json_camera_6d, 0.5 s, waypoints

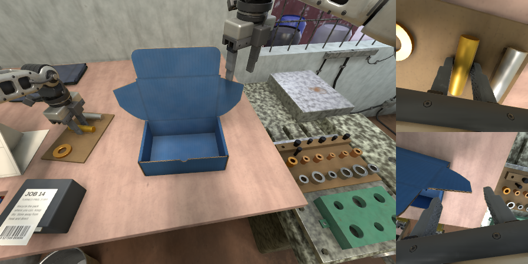R 113 -163 440, 0 66 75, 83 -42 37, 65. L -430 -16 606, 0 66 75, 10 -75 65, 29. Base. Head 0 49. Camera 469, 0 -66 -75
{"right": {"position": [0.113, -0.163, 0.440], "rotation": [-0.557, -0.626, 0.546, 0.830, -0.419, 0.367], "gripper": 0.065}, "left": {"position": [-0.430, -0.016, 0.606], "rotation": [-0.995, -0.075, 0.066, 0.100, -0.749, 0.655], "gripper": 0.029}, "base": [0.000, 0.000, 0.000], "head": [-0.001, 0.849]}

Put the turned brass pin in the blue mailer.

{"right": {"position": [0.113, -0.163, 0.440], "rotation": [-0.557, -0.626, 0.546, 0.830, -0.419, 0.367], "gripper": 0.065}, "left": {"position": [-0.426, -0.033, 0.582], "rotation": [-0.994, -0.081, 0.072, 0.108, -0.748, 0.655], "gripper": 0.014}, "base": [0.000, 0.000, 0.000], "head": [0.000, 0.849]}
